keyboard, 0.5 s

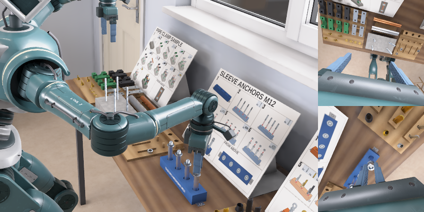R 138 673 1031, -1 100 0, -28 0 -96, 18. L -188 458 1645, 0 100 0, 40 0 -92, 110. Base. Camera 1547, 1 42 91, 100 -4 0

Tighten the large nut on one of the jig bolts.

R> e62 x18
